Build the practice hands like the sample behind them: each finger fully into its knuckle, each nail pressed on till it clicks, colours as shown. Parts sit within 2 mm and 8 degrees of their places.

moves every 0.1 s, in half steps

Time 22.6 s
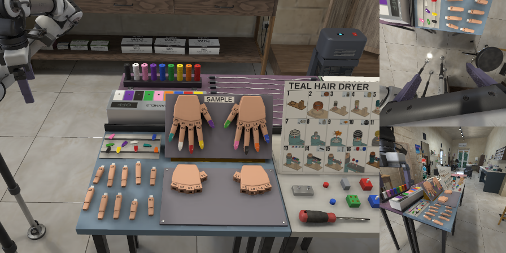C540 R394626439500600500532500405110e398603521

hold
R500494500
R500482500e500482500
R500466500e500464500
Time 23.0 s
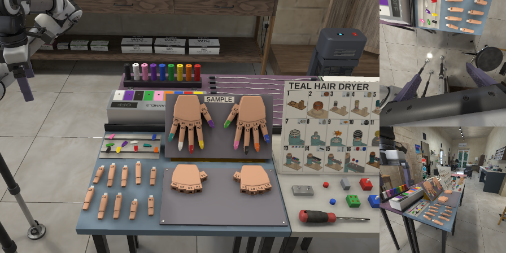C540 R394623439500600500532500405110e398602521

R500450500e500452500
R500446500e499452498
R500450500e499454498
R500454500e500456500
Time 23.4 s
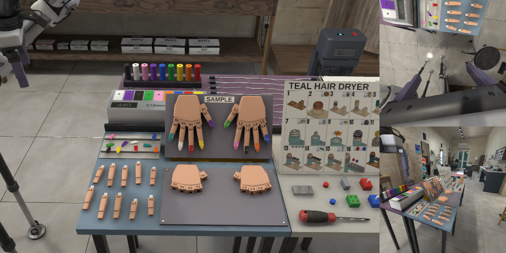C540 R394613439500600500532500405110e398593521

R500458500e500456500
R500462500e501458502
R500476500e502468503
hold
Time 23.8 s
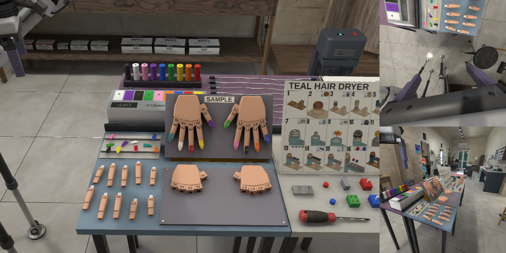C540 R394606439500600500532500405110e398584521

R500500500
hold
hold
hold
R503504498501488512460
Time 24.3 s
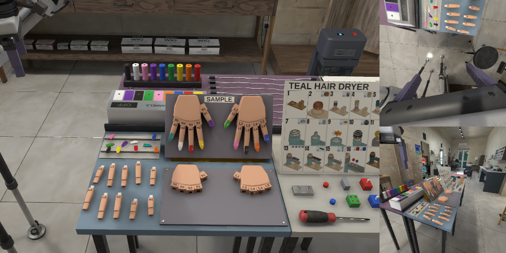C540 R394607439500600500532500405110e398584521

R507508492503474523460
R512516486505454542460
R515520481506438556500e528534491
R518522478505430565460e536552497
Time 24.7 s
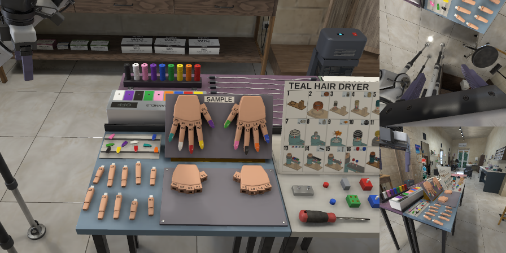C540 R396609437474596499557515419080e401586520

R522522476503430566460
R522520473502430567460
R524518469499430567460
R528518468494430568500e502558544
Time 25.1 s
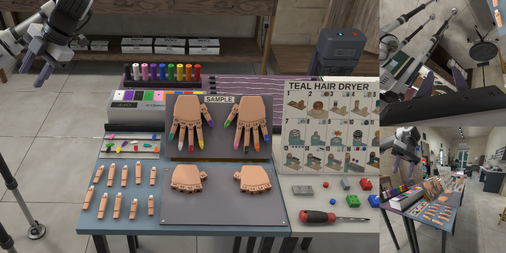C540 R401614431437574478574549453036e405597523

R533520467492432567500e493564553
R535522467489432567500e487574561
R539522465486432567500e480582566
R544524466482430565500e472586568
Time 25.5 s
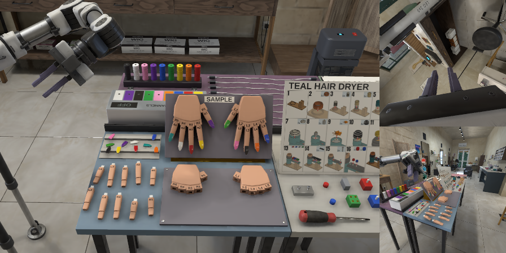C540 R408618424429538440558579482025e403612535

R548530467478430560500e462588568
R551534471478430553500
R552536472480432546500
R549538475484436538500
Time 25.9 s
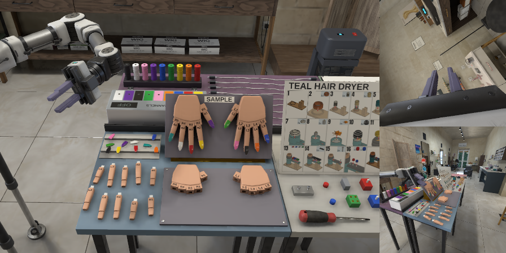C540 R418624417459503409529595490025e395629547

R547542479488438530500
R545544483494440522500
R540544486502442519500
R537546489508444517500
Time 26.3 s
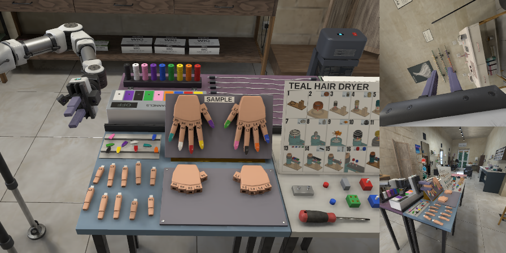C540 R427633414500494400513599494025e388640553

R534546491512446516500
R532546495516448518500
R529546498520452520500e515440491
R526548500525452519500e527426479
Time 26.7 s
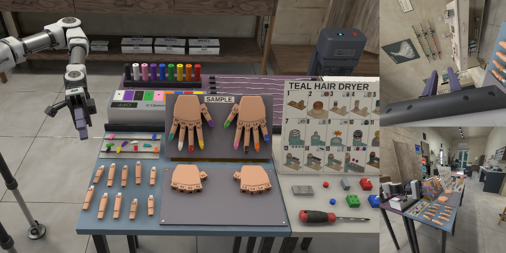C540 R434642412535507407500600507025e388633553

R524548502529452521500e537412466
R521552504531452527500e545396444
R519554508533452530500
R514556512537450535500
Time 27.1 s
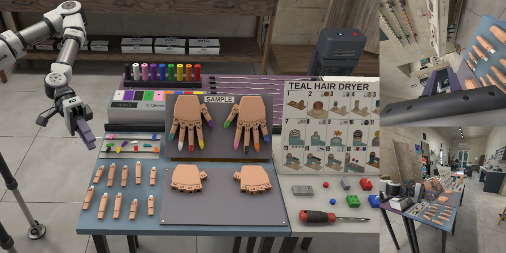C540 R438653413560533427477594524025e397614543

R510556513540450538500e553424405
R504552515536454540500e554484420
R499554516534458544500e553514428
R495554516531462547500
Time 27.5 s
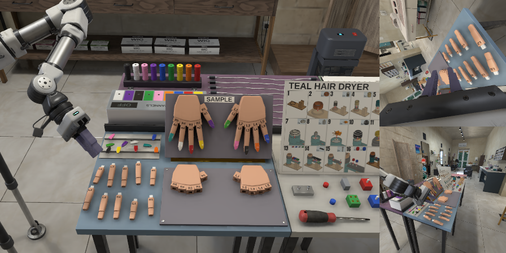C540 R439664416564566460443575533025e407606527

R489554516531464549500
R485556519529466556500
R478558520526466563500
R470560521522470567500
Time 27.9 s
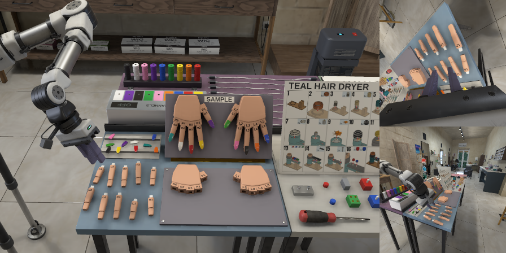C540 R436676419539592489413540527025e413606514

R466556519516474566500e523546472
R471544515509482554500e516544488
R480528510503488536500e509534495
R488514504501494517500e504520499
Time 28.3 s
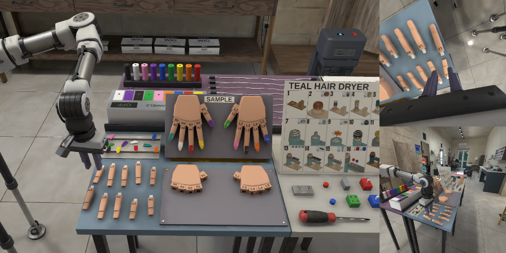C540 R431685422503600500401503516025e417614511

R496506501501498507500e502506499
hold
hold
hold
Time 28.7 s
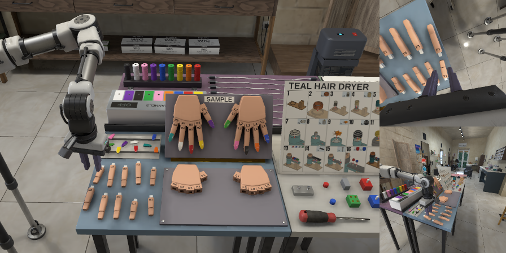C540 R430686422499600500401499516025e417615510

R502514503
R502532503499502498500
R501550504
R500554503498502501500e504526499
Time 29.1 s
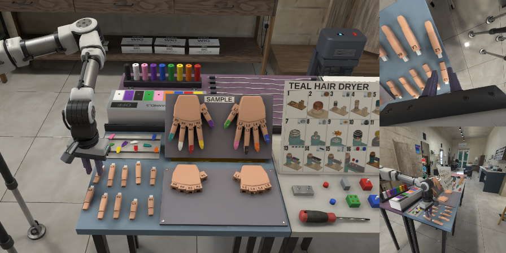C540 R431693423500600500401500516025e417619511

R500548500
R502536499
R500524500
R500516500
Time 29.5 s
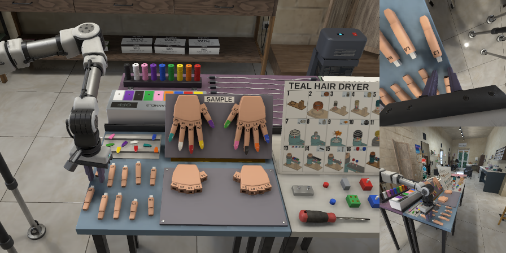C540 R431700423499600499401499517025e418623511

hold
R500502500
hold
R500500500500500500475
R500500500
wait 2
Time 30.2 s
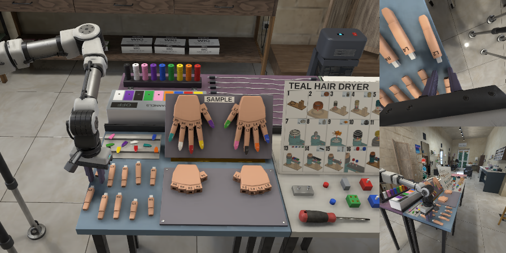C540 R431701423499600499401499517025e418623510

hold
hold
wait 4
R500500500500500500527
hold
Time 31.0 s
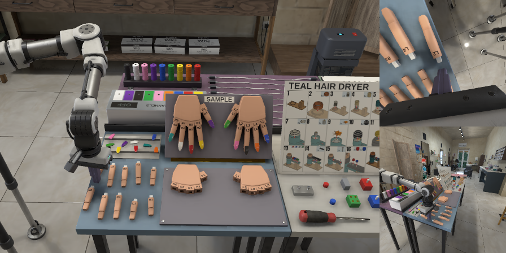C540 R431701423499600499401499517000e418623510

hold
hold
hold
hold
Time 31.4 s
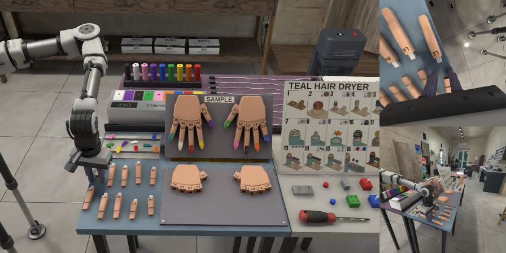C540 R431701423499600499401499517027e418623510

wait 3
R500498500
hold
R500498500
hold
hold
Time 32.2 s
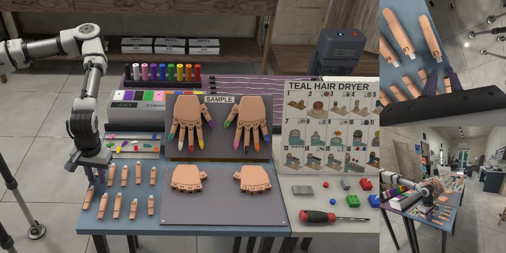C540 R431700423499600499401499517027e418623511

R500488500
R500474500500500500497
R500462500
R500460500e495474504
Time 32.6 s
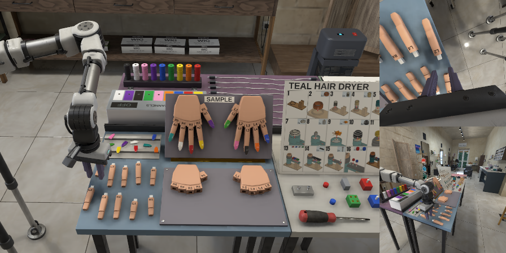C540 R431695423499600499401500517027e418621511

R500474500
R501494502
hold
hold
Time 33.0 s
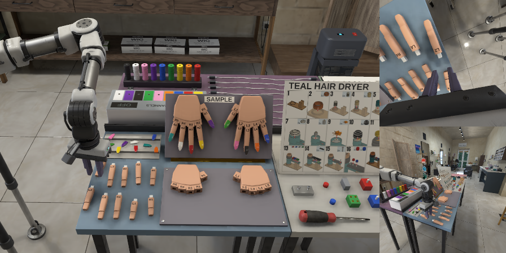C540 R431693423499600499401499517024e417619511

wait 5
R499492508
R498486517
R499490531
R500500538
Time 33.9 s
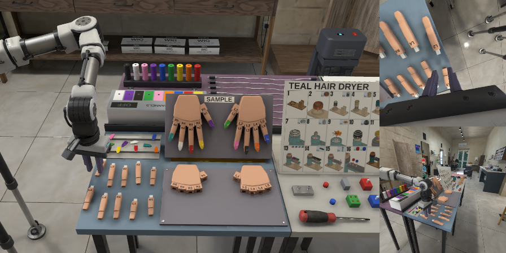C540 R430691426499600499401500517024e416618514

R500508533
R499510516
hold
R500504500
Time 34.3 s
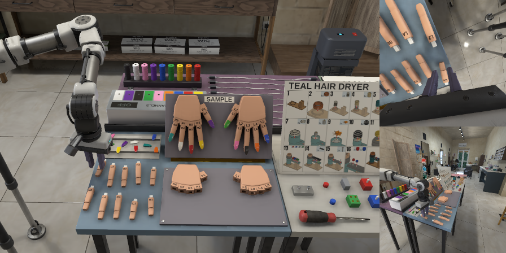C540 R430693431499600499401500517024e415619518

hold
hold
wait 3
R500508497
R501516494
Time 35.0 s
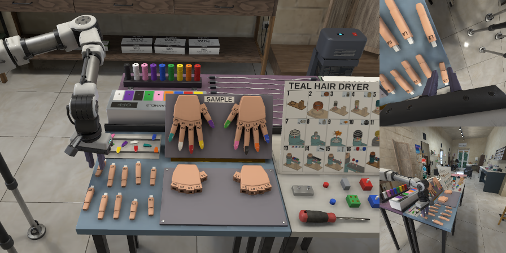C540 R430693431499600499401500517024e415619518

R499524493e506506488
R499528496
R500524497
R500518500
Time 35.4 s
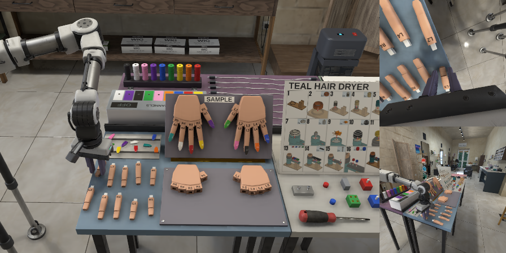C540 R430698429499600499401499517024e416621517

R500512500
R500508500
hold
hold
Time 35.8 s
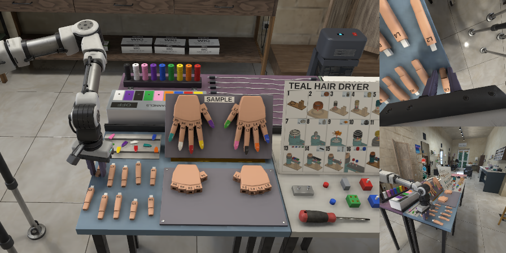C540 R431700429499600499401499517024e416622517

R500500500500500500476
hold
hold
hold
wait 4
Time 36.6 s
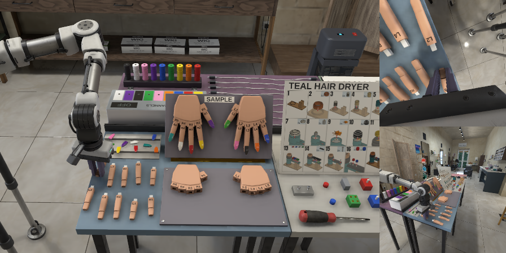C540 R431700429499600499401499517015e416622517

R500488500
R500472500
R510450500
R524438502e494466499
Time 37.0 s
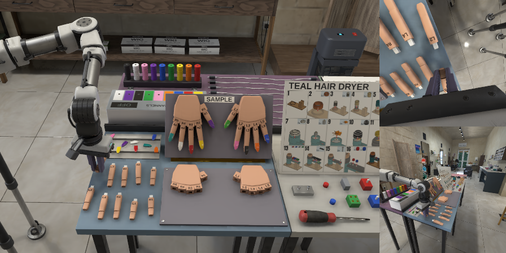C540 R432693429499600499401500517015e415620517

R554448501e498474497
R578470503e505492486
R584492503e508504484
R571504503
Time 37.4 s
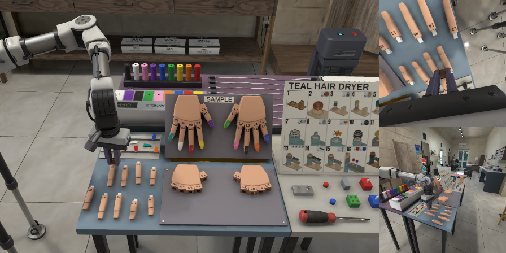C540 R446688430499600499401499517015e416617515

R545508503
R521510501
hold
hold
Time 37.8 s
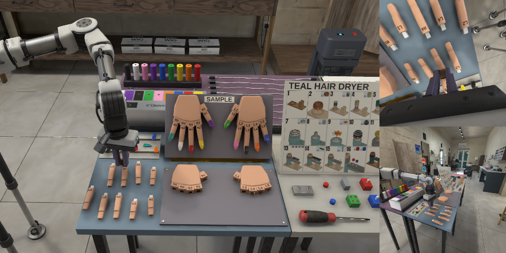C540 R451689430499600499401500517015e417619513

R500500500
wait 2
B504497500
B510491500
B518483500
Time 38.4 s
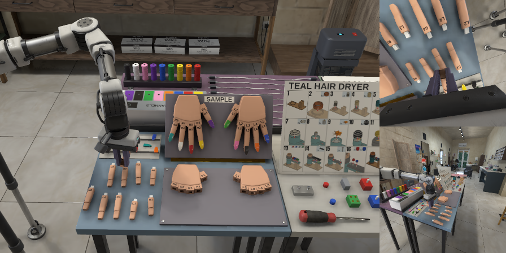C540 R452689430500600499401500517015e419619512

B525476500
B532470500
B537466499
B541462499
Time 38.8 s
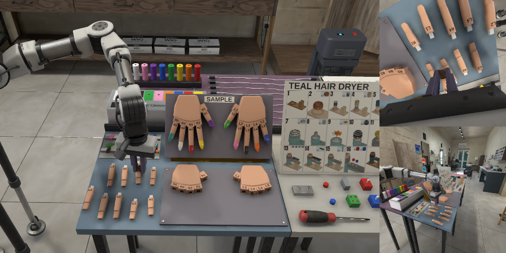C540 R468689423500600499401500517015e434619505

B544459499
B546457500
B546457500
B545458500
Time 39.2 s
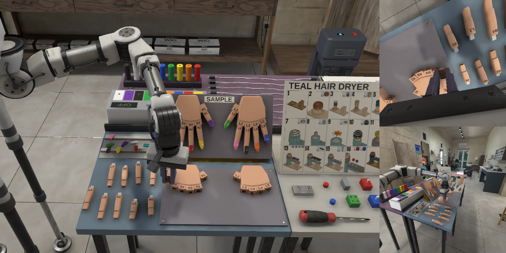C540 R491689412499600499401500517015e457619495

B543460500
B540462500
B536466499
B530472499
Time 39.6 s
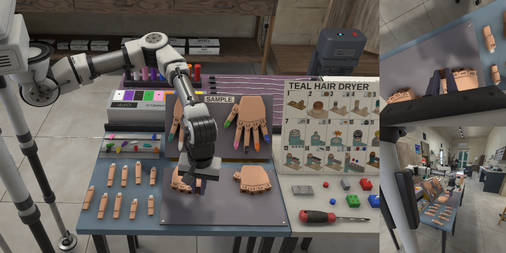C540 R512690403499600499401499517015e478619485

B524479500
B516485500
B509491500
hold
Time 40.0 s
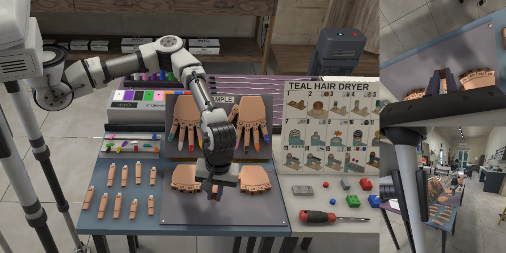C540 R521690398499600499401499517015e487619481

hold
hold
hold
hold
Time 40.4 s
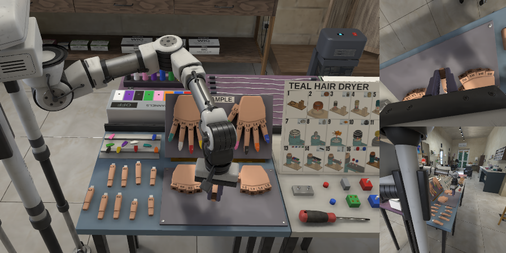C540 R521689398500600499401500517015e487619481

hold
hold
R512500499
R525500496500498500500
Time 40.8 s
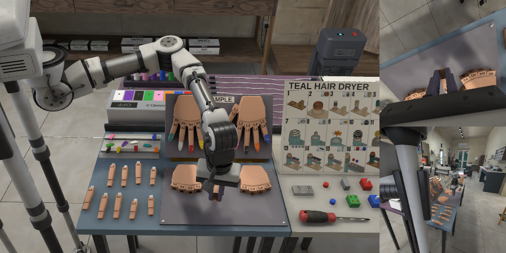C540 R523689398499600499401500517015e488619481

R548498493500492500500
R569496491500484500500
R590496488500476500500e514508453
R600496488500470497500e516504442
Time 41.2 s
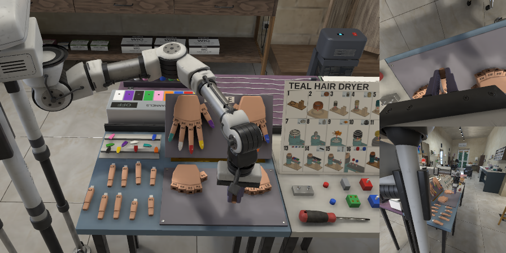C540 R537689396499600499400499504015e490621474

R604496487500468497500e517508431
R607496488500466497500e515512422
R609498486499466498500e514516408
R606500486500468497500
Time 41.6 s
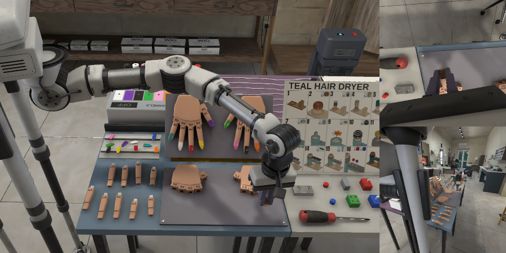C540 R559688394499600499402499481015e493624458

R589508487500474497500
R567518491500482497500
R539528498502490499500
R516532501502496499500
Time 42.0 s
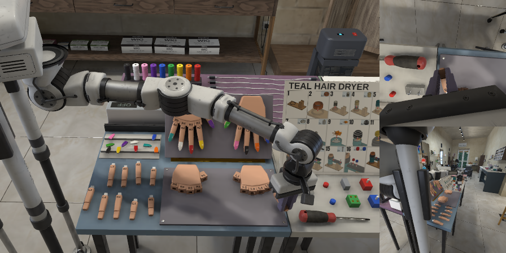C540 R571693393499600500405499470015e493630438

R504528505
R499518506
hold
hold
